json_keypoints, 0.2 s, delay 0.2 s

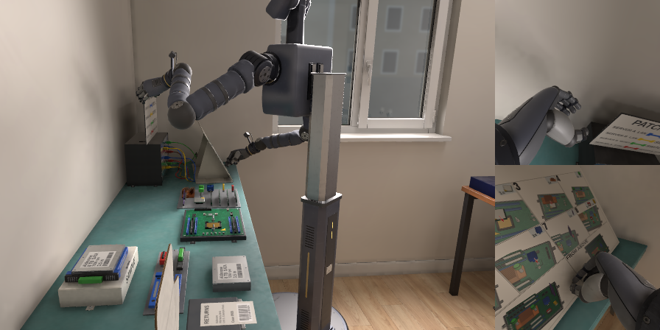R 584 -179 48, 18 72 -67, 97 -24 0, 0, tips 15 38 124, 16 55 126, 6 44 74, -10 40 66, -22 39 60. L 558 343 458, 74 -34 -57, -42 -91 0, 39, tips 15 -20 124, 20 -74 125, 4 -74 125, -12 -75 122, -28 -76 109. Base. Camera -835 1336 577, 62 -74 -25, -76 -65 1
{"right": {"points": [563.4, -265.8, 128.0, 574.8, -176.7, 47.9, 594.2, -181.5, 47.8], "thumb": [15.1, 38.4, 124.2], "index": [16.2, 54.9, 125.6], "middle": [6.4, 43.7, 74.2], "ring": [-9.6, 40.1, 65.8], "little": [-21.6, 39.4, 59.5]}, "left": {"points": [469.1, 384.1, 526.3, 546.0, 315.8, 457.8, 570.8, 369.7, 457.7], "thumb": [14.9, -19.7, 124.4], "index": [20.5, -74.4, 124.9], "middle": [4.1, -73.6, 124.8], "ring": [-12.4, -74.8, 121.7], "little": [-27.9, -76.4, 108.8]}, "base": [0.0, 0.0, 0.000]}

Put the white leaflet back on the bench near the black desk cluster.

{"right": {"points": [574.1, -253.6, 126.9, 585.4, -164.5, 46.6, 604.8, -169.3, 46.5], "thumb": [15.0, 38.3, 124.2], "index": [15.3, 57.2, 126.3], "middle": [6.4, 43.7, 74.3], "ring": [-9.6, 40.1, 65.9], "little": [-21.3, 39.5, 59.0]}, "left": {"points": [469.3, 383.8, 526.0, 546.2, 315.6, 457.4, 571.1, 369.5, 457.3], "thumb": [14.9, -20.0, 124.3], "index": [20.4, -74.3, 124.9], "middle": [4.9, -74.0, 124.8], "ring": [-12.3, -75.0, 121.7], "little": [-27.6, -75.7, 109.5]}, "base": [0.1, 0.0, 0.000]}
